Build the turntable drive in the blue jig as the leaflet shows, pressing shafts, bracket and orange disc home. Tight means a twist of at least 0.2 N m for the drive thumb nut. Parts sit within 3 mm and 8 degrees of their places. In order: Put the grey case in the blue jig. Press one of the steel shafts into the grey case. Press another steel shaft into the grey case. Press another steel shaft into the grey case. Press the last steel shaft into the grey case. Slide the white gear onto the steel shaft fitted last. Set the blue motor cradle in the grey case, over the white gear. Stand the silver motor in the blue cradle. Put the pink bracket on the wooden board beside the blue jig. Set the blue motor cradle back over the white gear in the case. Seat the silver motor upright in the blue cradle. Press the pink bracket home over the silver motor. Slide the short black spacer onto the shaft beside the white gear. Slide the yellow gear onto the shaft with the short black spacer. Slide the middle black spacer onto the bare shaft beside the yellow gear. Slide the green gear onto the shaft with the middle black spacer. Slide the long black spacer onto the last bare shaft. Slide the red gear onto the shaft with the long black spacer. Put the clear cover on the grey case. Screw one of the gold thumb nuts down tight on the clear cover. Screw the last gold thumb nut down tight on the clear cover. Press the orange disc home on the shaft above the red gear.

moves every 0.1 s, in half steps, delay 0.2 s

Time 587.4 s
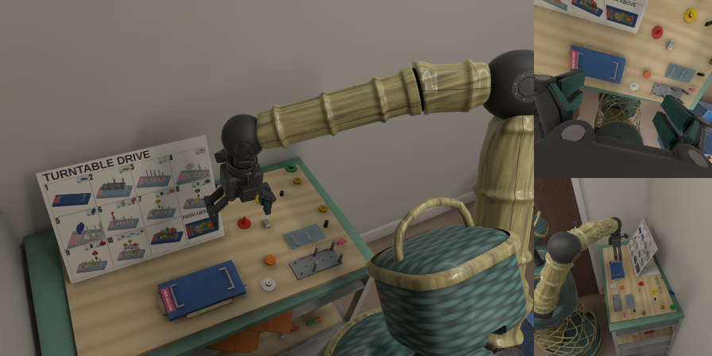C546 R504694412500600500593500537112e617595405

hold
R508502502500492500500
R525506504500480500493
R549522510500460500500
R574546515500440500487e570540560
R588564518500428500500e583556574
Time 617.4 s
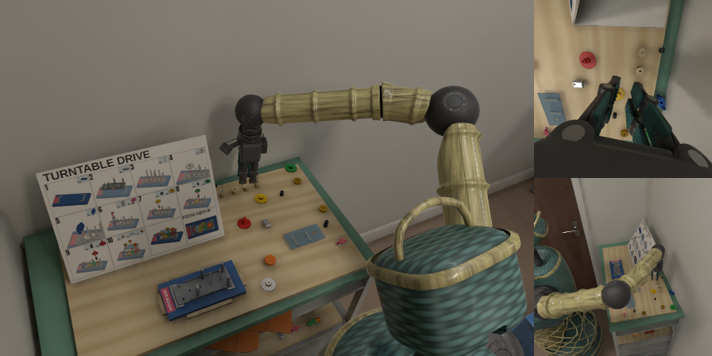C546 R511732486500600499484501599024e623646453

R500530509
hold
hold
hold
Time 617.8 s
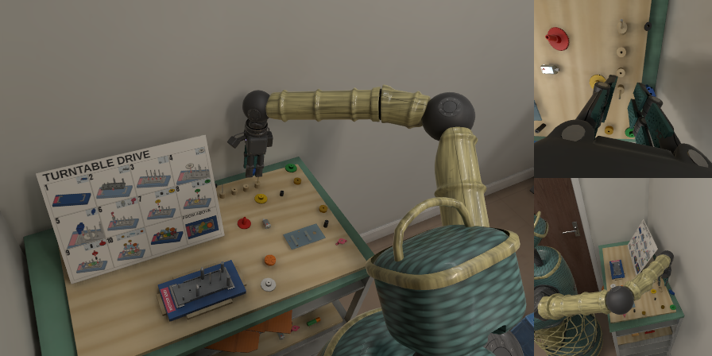C546 R514738494500600499483501599030e623650454

R500520500500500500487
R501538498500500500484
R501538498
R498524499
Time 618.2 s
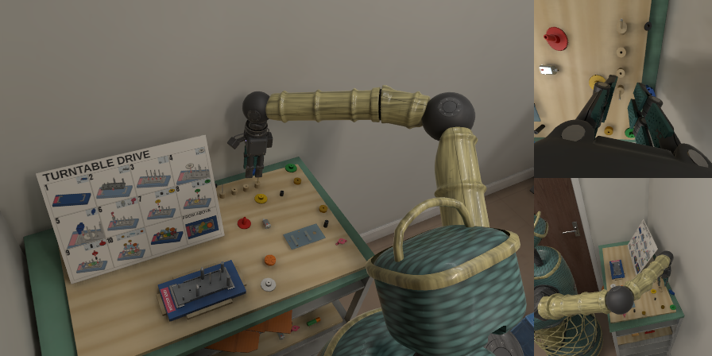C546 R514742494500600500483500599014e623651455

hold
hold
R500500500500500500486
hold
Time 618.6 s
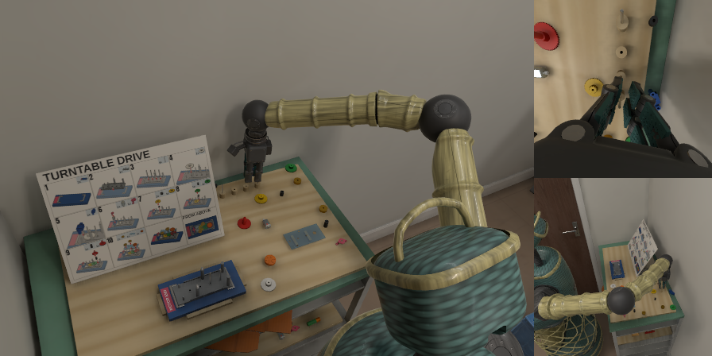C546 R514745494500600500483500599014e622652455

hold
hold
hold
hold
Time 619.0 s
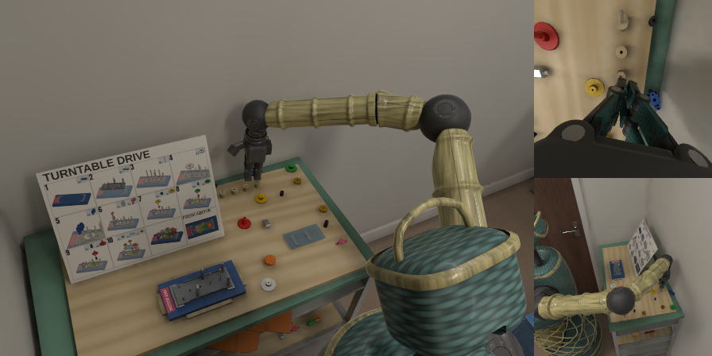C546 R514745494500600500483500599003e622652455

R500474500e506492497
R500448500e508484493
R499430497e508474489
R499428497e506470485
R498426499e504470484
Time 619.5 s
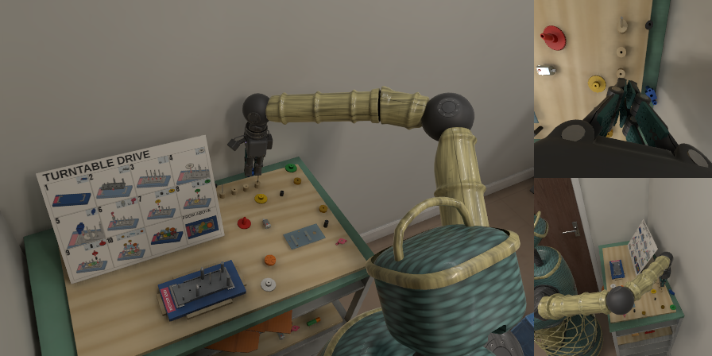C546 R514736493500600500483500599003e623649454

R498426495e502470483
R492434477501502498500e500470484
R482442457
R469464422500504500500
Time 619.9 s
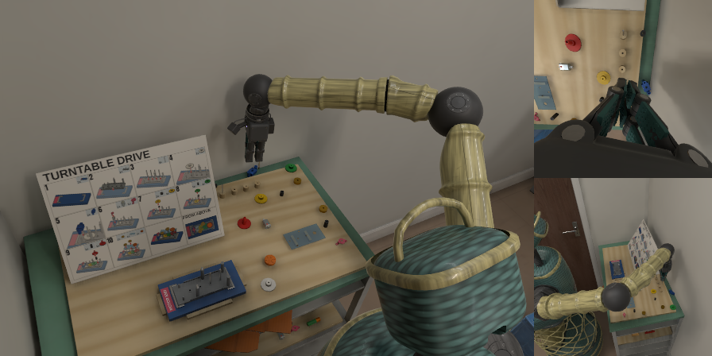C546 R513720492500600500484500599003e624642450

R459484394500504500500
R455498381500504500500e473468479
R454500378498504499500e469474481
R456502379497506501500e464472478
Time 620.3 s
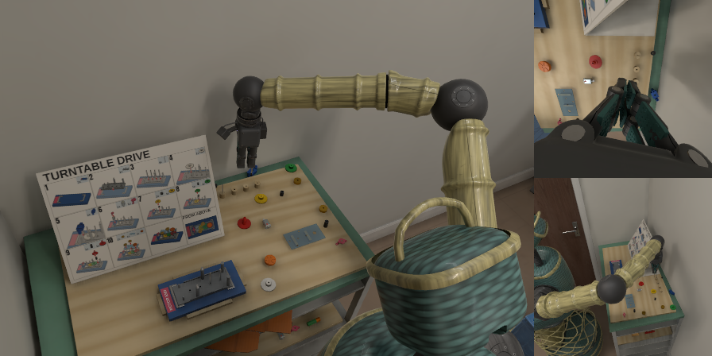C546 R504716468500600501487499599003e620634445

R456500379e459470476
R454500378500504500500e453470473
R454502378498506499500e448472470
R452502377498506499500e445472468
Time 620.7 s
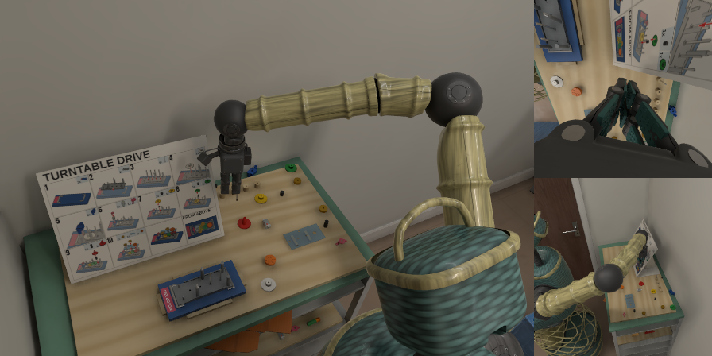C546 R494716442500600501490499600003e611627440

R454500378e441472466
R454500378499504502500e440472463
R453504380499506502500e438476460
R457516389498506499500e435482461
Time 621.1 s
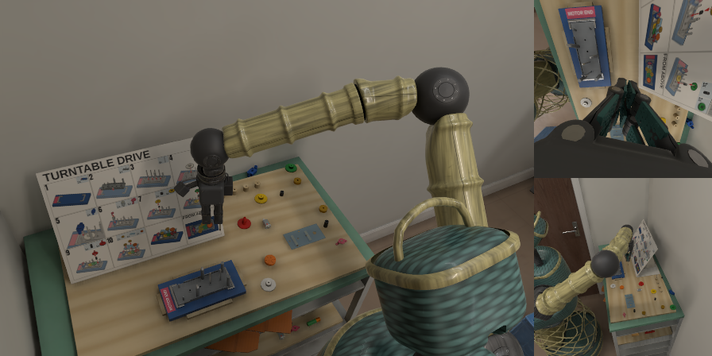C546 R485716419500600501493499600003e598621432

R462532398498504499500e434492467
R474562434e444508486
R489584469e456522501
R498582495e471528512
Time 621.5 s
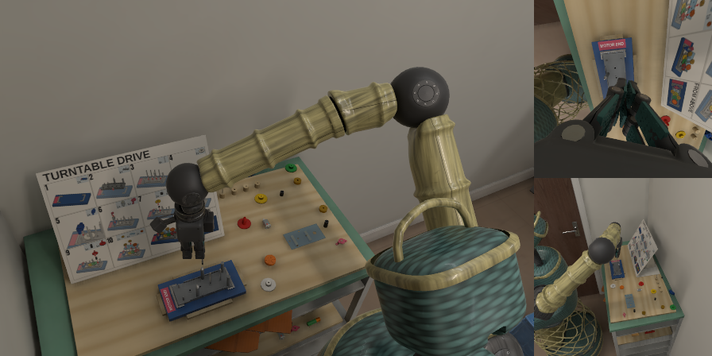C546 R477723398501600501496499600003e584619425

R500564500e480522512
R500534500
hold
hold
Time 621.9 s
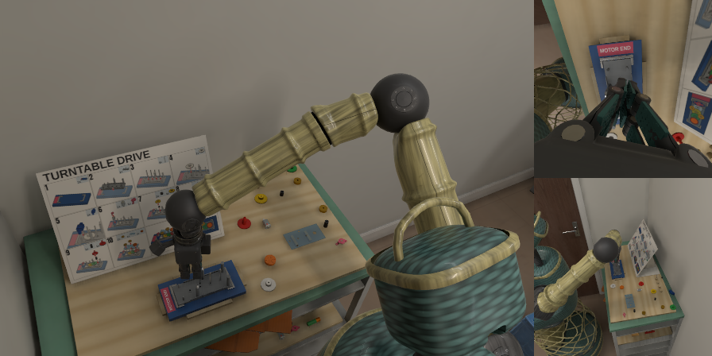C546 R477737398501600500496500600003e579624427

hold
R500502500
R500504500
R500506500
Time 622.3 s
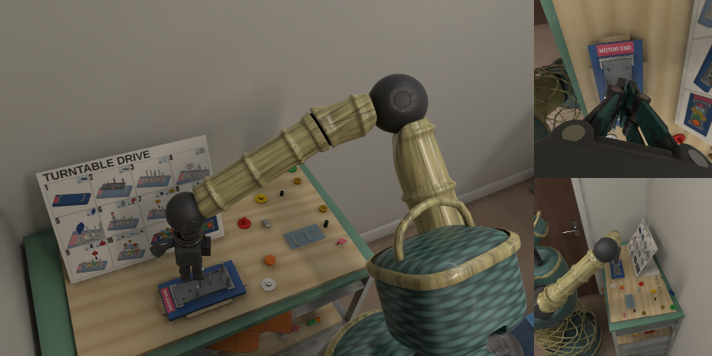C546 R477737398500600500496500600003e579623427

R500506500
R500506500
R500506500
R500508500
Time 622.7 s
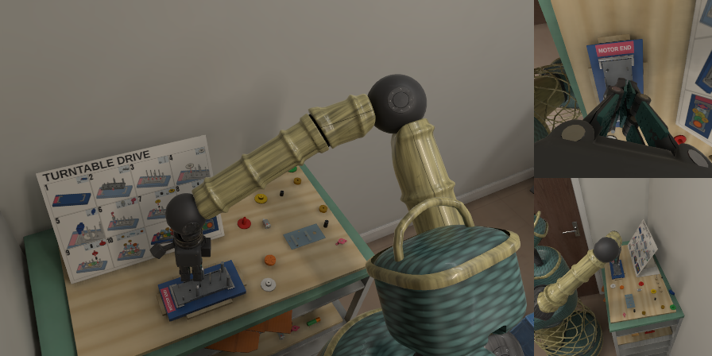C546 R477738398501600500496500600003e578624427

R500508500
hold
hold
hold
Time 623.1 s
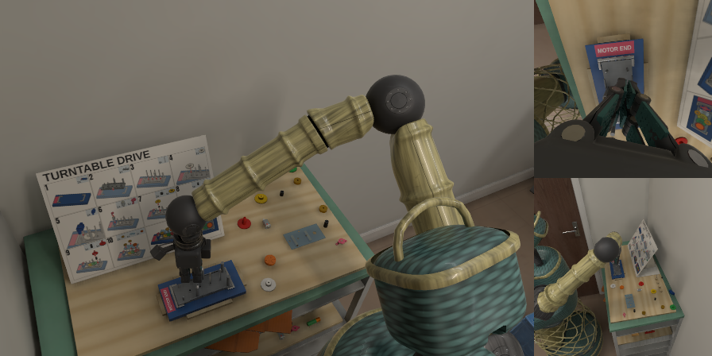C546 R477739398500600500496500600003e578624427

R500504500
R500510500
R500512500
R500516500499502502500
hold
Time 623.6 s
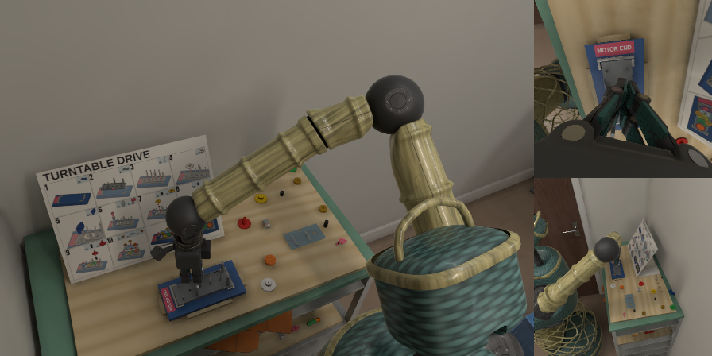C546 R477740398501600500496500600003e577624427

hold
R500508500
R500502500
R500500500
R500500500500500500510
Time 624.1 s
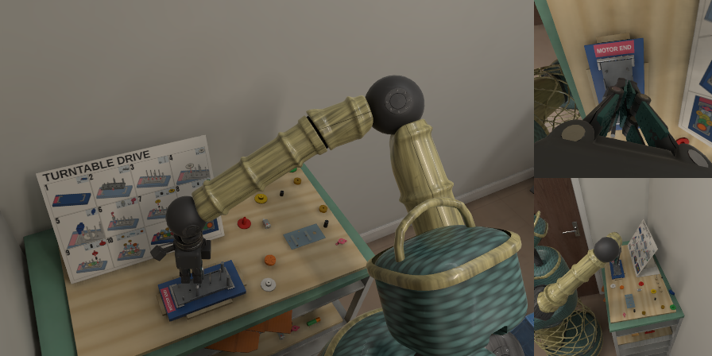C546 R477740398500600500497500600003e578624427

R500500500500500500503
R500496500
R502474501e512494502
R504452509500498500500e526488503
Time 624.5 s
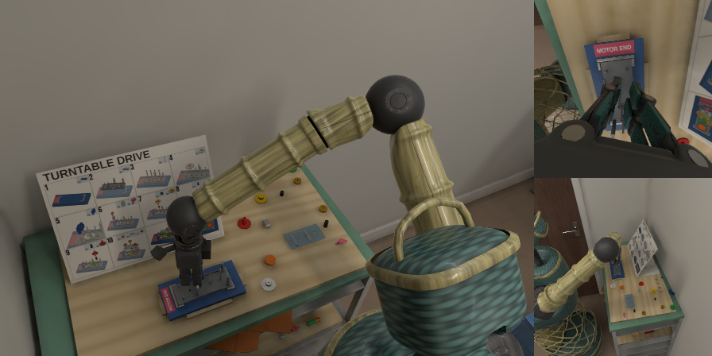C546 R477740398500600500497500600009e578624427

R520454543500492500500e547496518
R538470577500486500500e567510536
R549488603500482500500e578522549
R553496612500480500506e580528550
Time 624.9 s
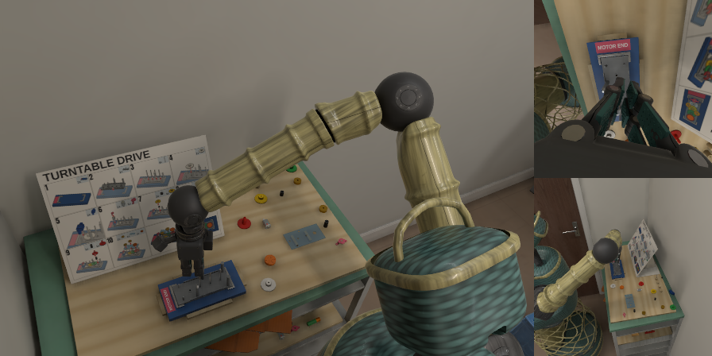C546 R480732404500600500493500600008e588624431

R553498612500480500500e577530546
R553500612500480500503e575532542
R552500614502480501500e572534539
R553500612503480499500e568534534
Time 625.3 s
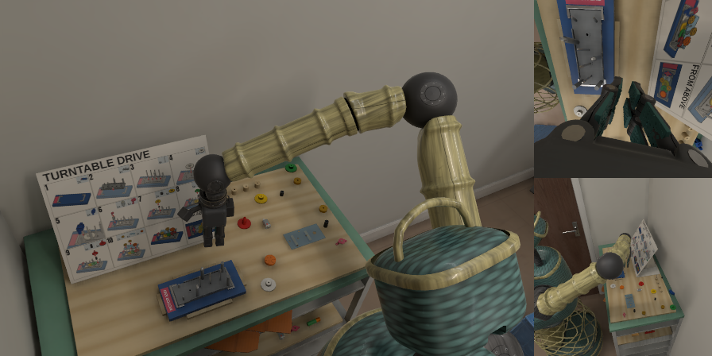C546 R493731431500600499477500597012e605630441

R550498615501480498500
R541500617500480500504
R517500620502484501500e522536523
R489500619503490499507e489540521
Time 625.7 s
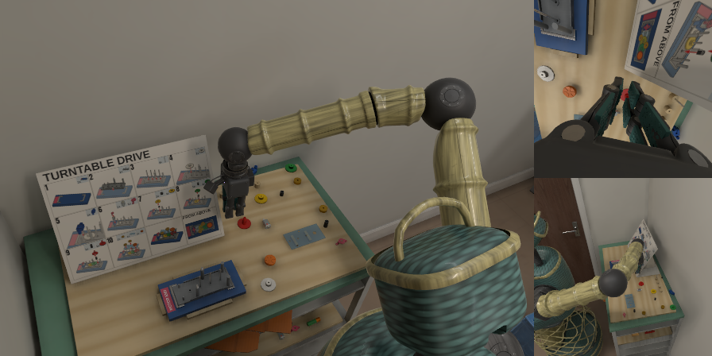C546 R504731456500600499463501593012e618638448

R460504613e456540519
R444510600503498499511e437540516
R456526565502500501500e449534511
R478540529e470526509
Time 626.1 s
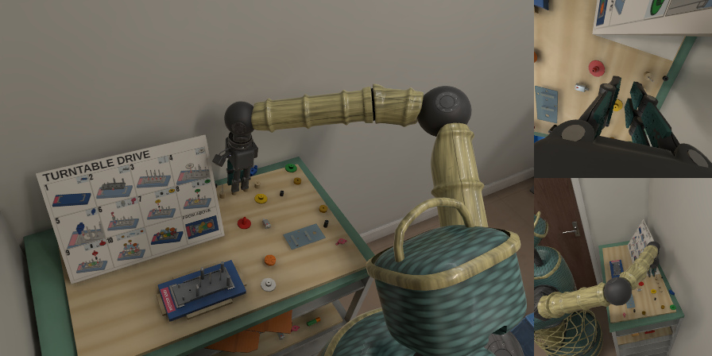C546 R498732480500600499458501591030e612647452

R492530507
hold
hold
hold
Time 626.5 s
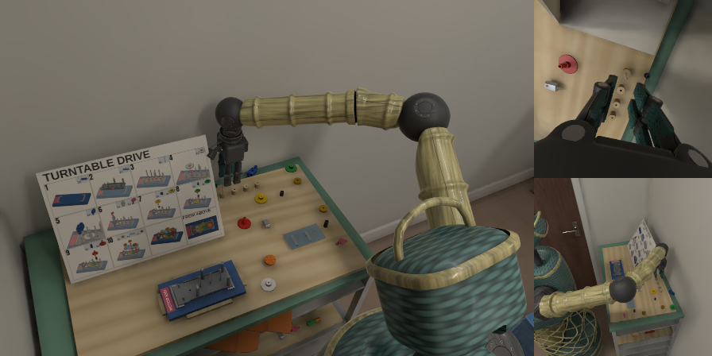C546 R496738484500600500458500591030e608651454

R500520500500500500487
R498536499500500500484
R498536499
R498522499
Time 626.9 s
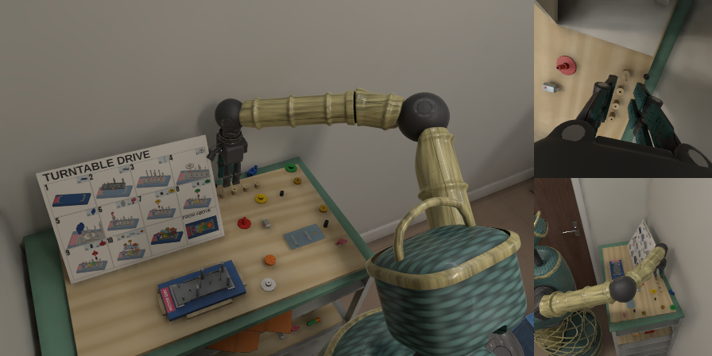C546 R496741484500600500458500591019e607652454

hold
R500502500
R500500500500500500486
hold
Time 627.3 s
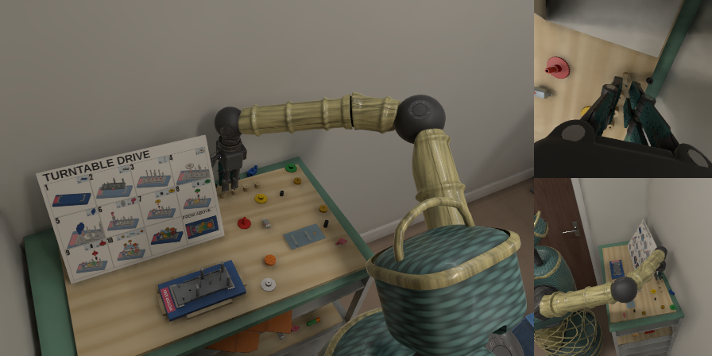C546 R495745484500600500458500591014e607653455

hold
hold
hold
hold
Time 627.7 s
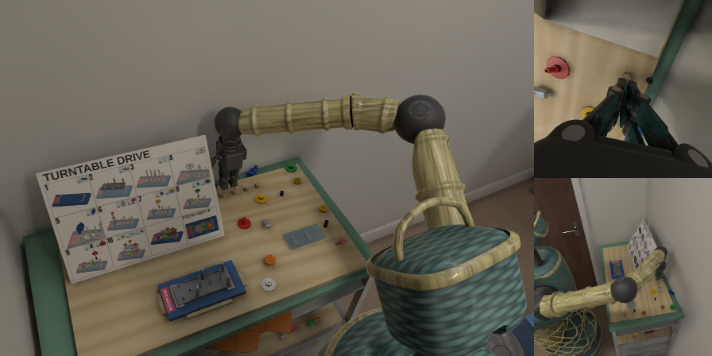C546 R495745484500600500458500591003e607653455

R500476500e504494497
R500452500e508484493
R501436498e507476490
R500434496e507472488
R504432493e510468485
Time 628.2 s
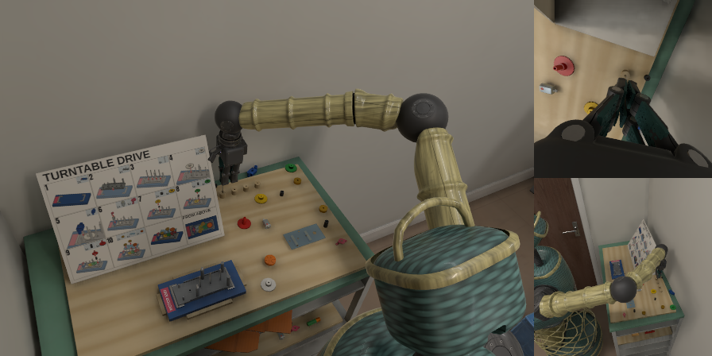C546 R496735484500600500458500591003e608650453

R512436482e519468485
R533452456e542466486
R551470430e560462485
R558486409500494500500e565466485
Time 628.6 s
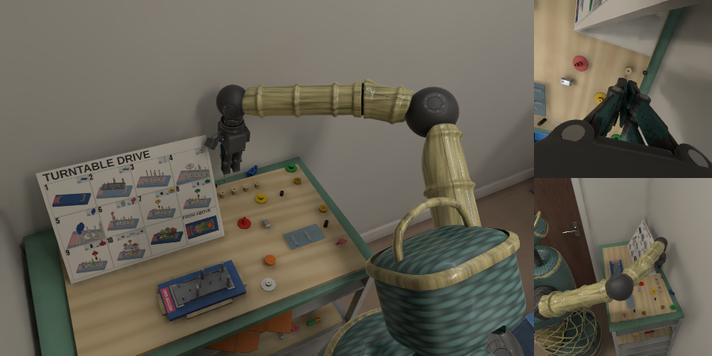C546 R500723477500600500458499591003e613643450

R549494395498488499500e555472486
R518500390499476497500e522480489
R483502387499462497500e486488492
R457504386498452499500e457496495
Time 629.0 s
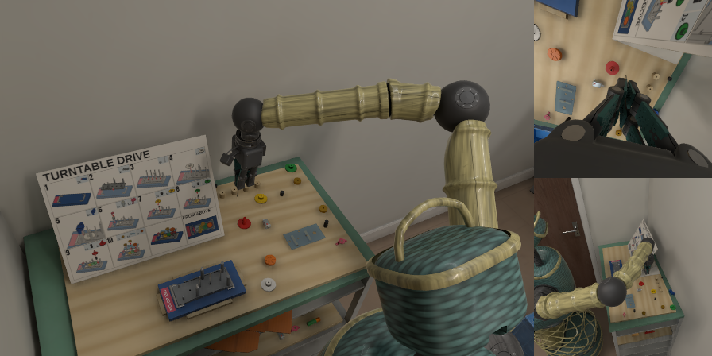C546 R508721458499600501450499587003e624636447

R443502390498448499500e441500496
R439500394498448499500e432502495
R437502394498448499500e428504495
R437502394497448501500e425506492
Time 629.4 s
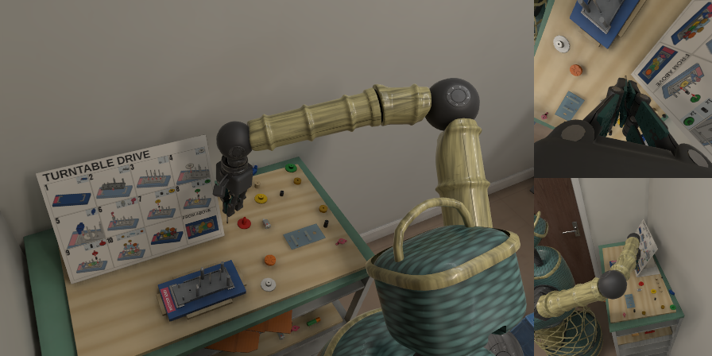C546 R495722432500600501419500559003e612635446

R438502395497448501500e423508491
R438504395499448502500e421510487
R440510400499450502500e419514486
R452536420500462500500e430524492
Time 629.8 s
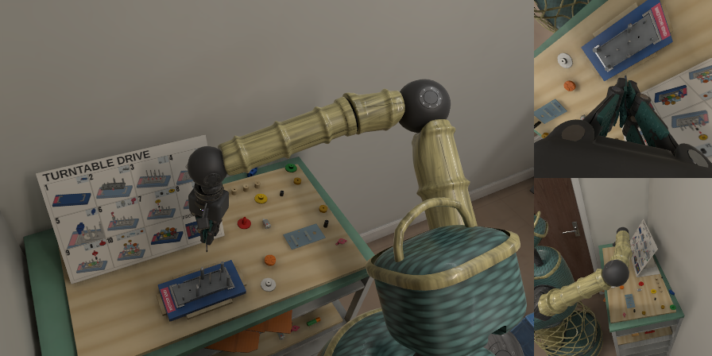C546 R482722410500600500403500524003e596636443

R469560447500474500500e443532501
R485566476499486502500
R497554494
R501532498
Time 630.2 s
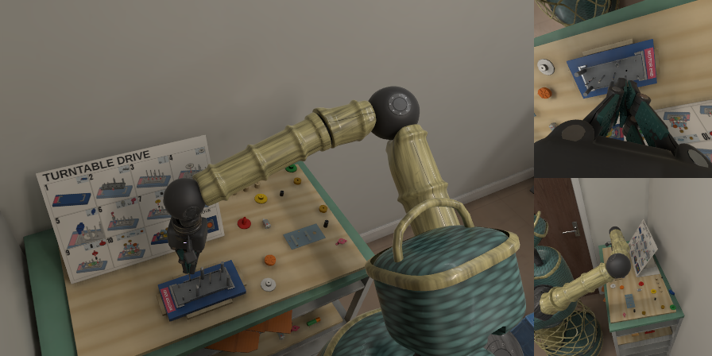C546 R476732400500600501400500507003e583642442

hold
hold
hold
R502502501
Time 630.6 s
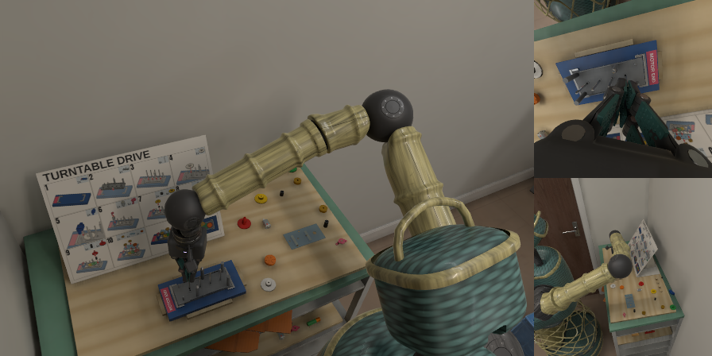C546 R476737400500600500400500507003e582643443

R502506501
R500506500
R500506500
R500508500
R500508500
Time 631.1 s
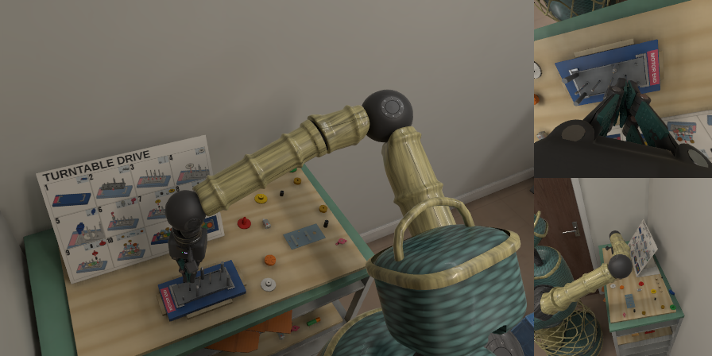C546 R476738400500600500400500507003e582643443

R500506500
R501506498
hold
hold
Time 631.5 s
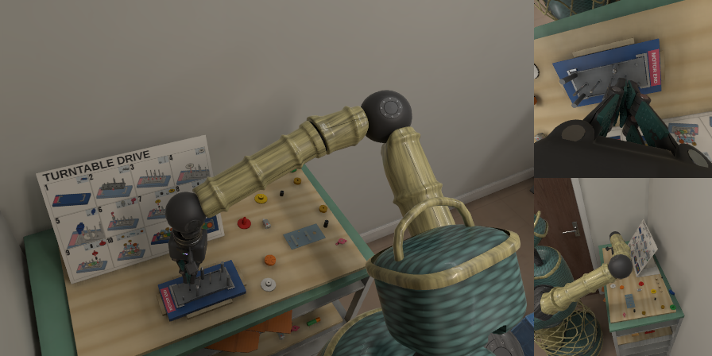C546 R476739400500600500400500507003e581644443

R500500500
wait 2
R500504500
R500510500
R500512500e497512505
R500516500
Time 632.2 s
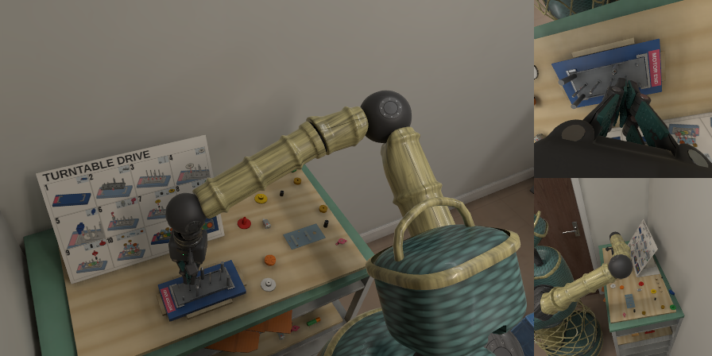C546 R476740400500600500400500507003e581644443

hold
R500516500
hold
hold
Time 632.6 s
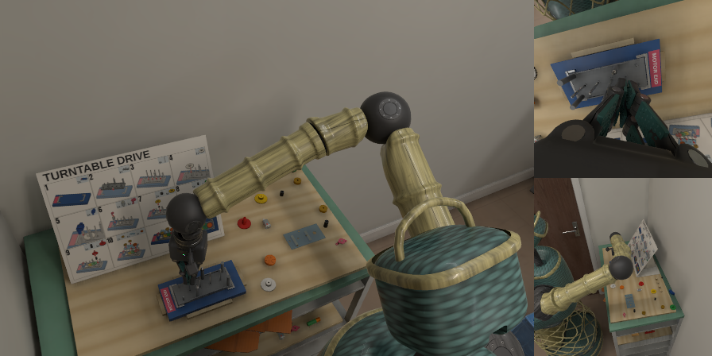C546 R476740400499600500400499507002e581646444

R500508500
R500502500
R500500500
R500500500501502498510
R500500500500502500503
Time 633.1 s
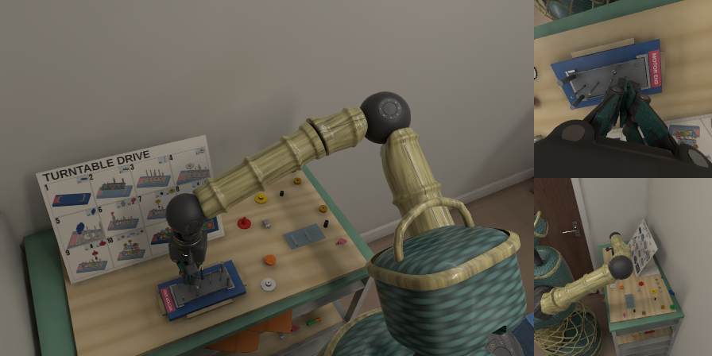C546 R476740400500600500400500507003e581645444

R500496500500500500500
R503476499
R509456496500502500500e517478493
R541458483500516500500e539468496
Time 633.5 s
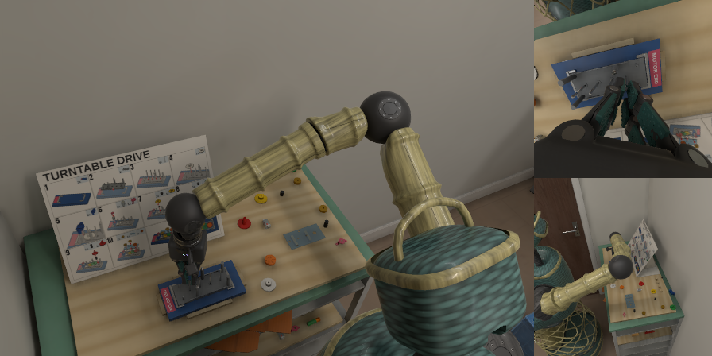C546 R476738400500600500400500508008e582644443

R577474471500530500500e559458495
R602488462500538500500e573450491
R610496464501542498506e578452490
R614500482501550498500e589456491
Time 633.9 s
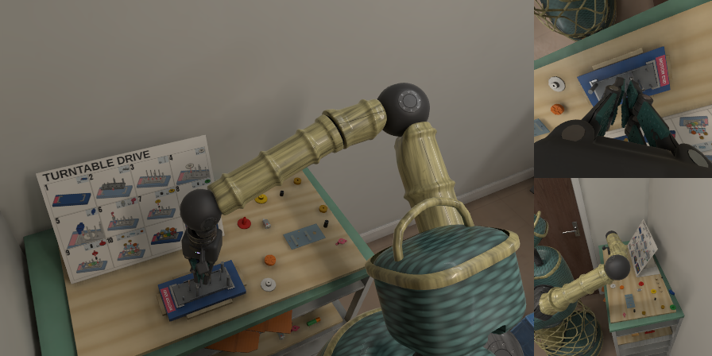C546 R490732394499600500403499526008e593635442

R615502505498556499509e601460493
R608504535498558499500e610472498
R594512557498556499508e605488499
R567540552499542497500e567506506
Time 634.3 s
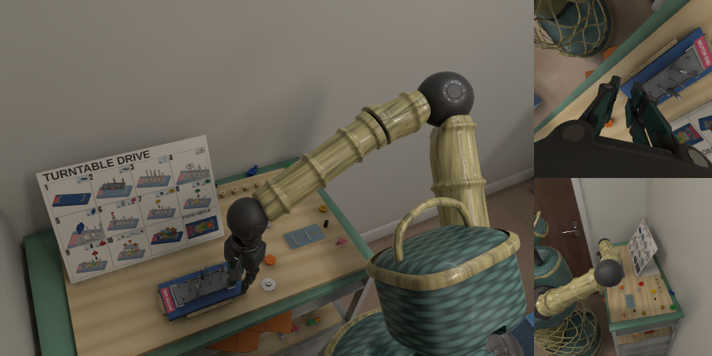C546 R514732395499600500420499561020e614627440

R541566533499526497510e520518513
R517570516501514498500e490520515
R504554505
R500530500
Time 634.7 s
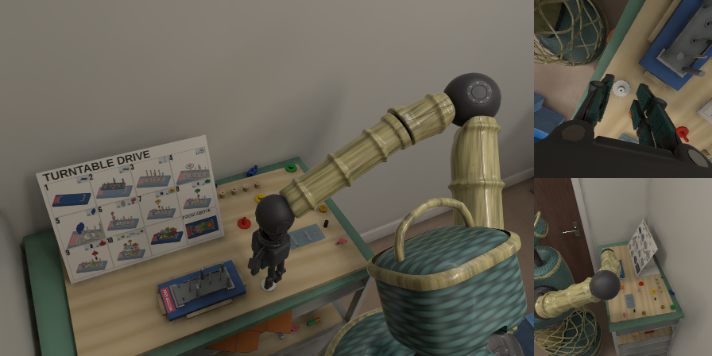C546 R524745403500600500436500577039e622630442

hold
R500500500
hold
R500502500500500500487
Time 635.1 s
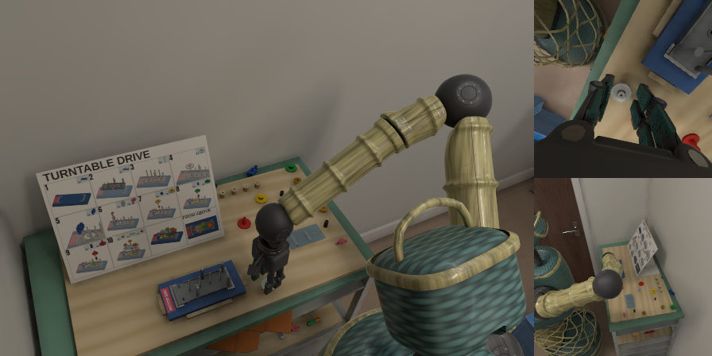C546 R524748403500600500436500577039e620631443

R496516498
R494530494500500500484
R494528494
R496518498
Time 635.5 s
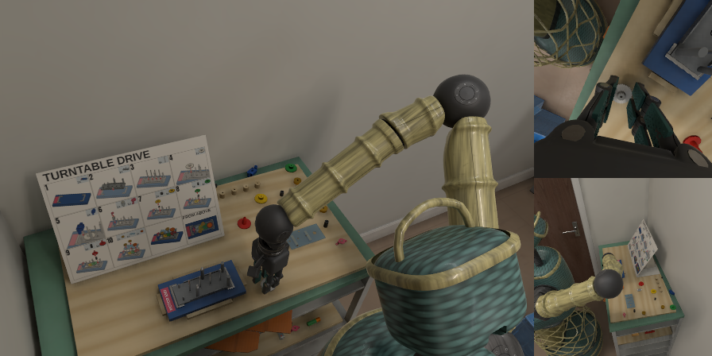C546 R523752402500600500436500577023e618631443

R500508500
hold
hold
R500500500500500500487
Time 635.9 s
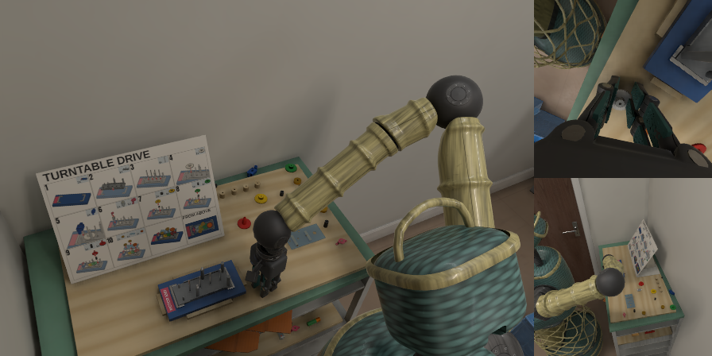C546 R523753402500600500436500577023e616632444

hold
hold
hold
hold
R500500500500500500497
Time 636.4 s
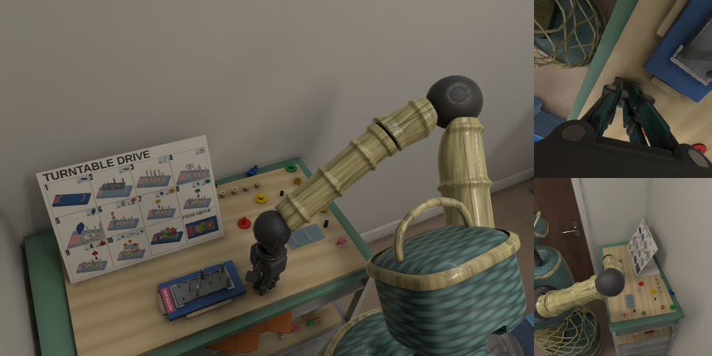C546 R523753402500600500436500577012e616632444

hold
hold
R500476500e513498500
R498450499e524488493
R495434497500502500500e526476485
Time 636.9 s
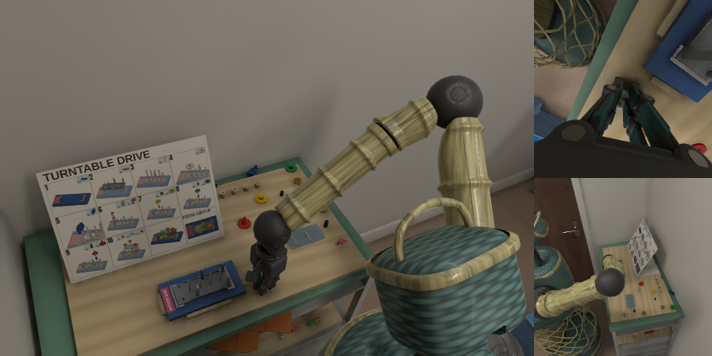C546 R523753402500600500436500577012e617632444

R486434497500508500500e515472481
R459440496500520500500e484468475
R430452490499536497500e445468471
R400464487501550498500e412466462
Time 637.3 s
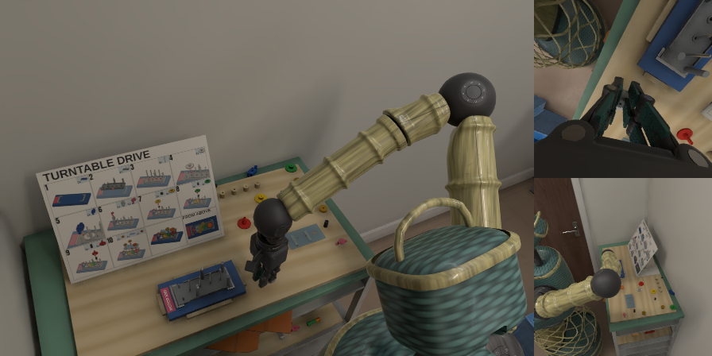C546 R519738402499600500442500582012e619626440

R381476484500560500500e390468455
R375482483500564500500e384472449
R376482486502564501500e389476445
R379482485501564503500e394482443
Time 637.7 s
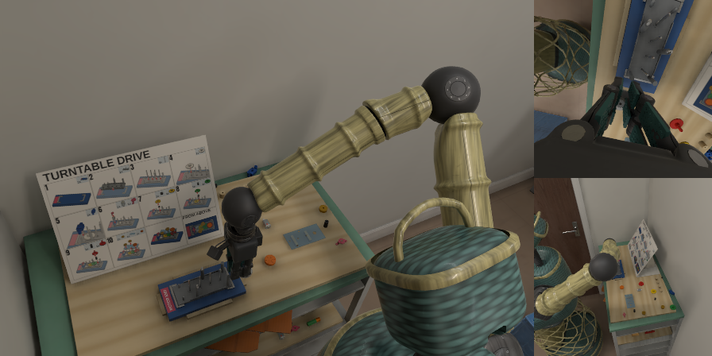C546 R496732399501600500480500598012e597620430

R388488485501560503500e404488446
R423510491501540503500
R463532496501520503500
R491528500
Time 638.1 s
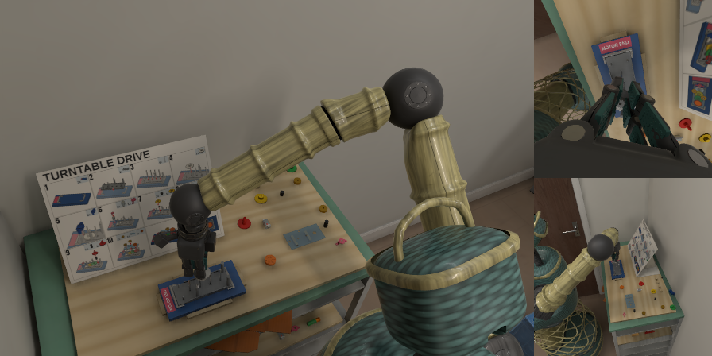C546 R474729396501600500518500598012e577617420

hold
R500500500500500500500
hold
hold
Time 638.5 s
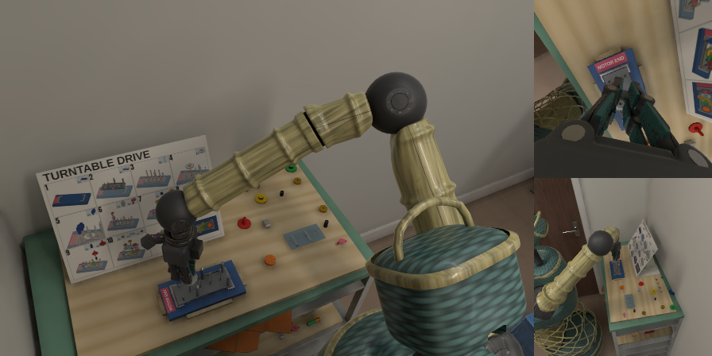C546 R472733396500600500523500597012e575618419

hold
R501500498
R499504497
R498508499
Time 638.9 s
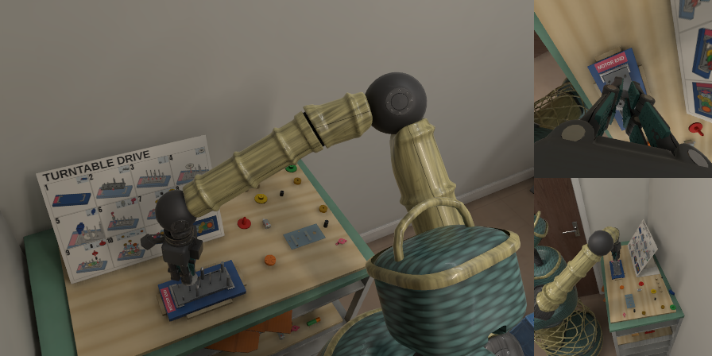C546 R472734396500600500523500597012e575618419

R500510500
R500510500
R500510500
R500510500
